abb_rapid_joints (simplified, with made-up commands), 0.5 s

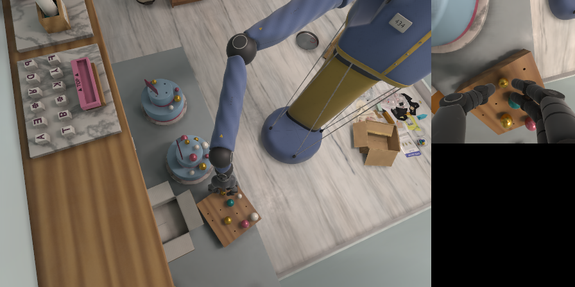R joints 68 31 -81 60 -66 -8 -13, 960 -238 104, 13 20 -97, -60 79 8, 30, tips 0 -27 177, 15 26 178, -15 26 178. Torso joints 935. Base. Camera 1157 -250 1262, -31 -13 -94, -57 82 7
MoveAbsJ [67.5,30.7,-81.2,60.2,-65.5,-8.1,-12.8], v10, fine, tool0;
g_MoveTo 30.3;
Set_thumb [0.0,-27.2,176.7];
Set_index [15.2,25.6,177.7];
Set_middle [-15.2,25.6,178.1];
Set_torso [934.9];
Set_base [0.0,0.0,0.0];

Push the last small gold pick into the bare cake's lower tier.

MoveAbsJ [66.2,29.4,-81.7,57.6,-63.6,-8.1,-14.3], v60, fine, tool0;
g_MoveTo 30.4;
Set_thumb [0.0,-27.3,176.7];
Set_index [15.2,25.7,177.6];
Set_middle [-15.2,25.7,178.0];
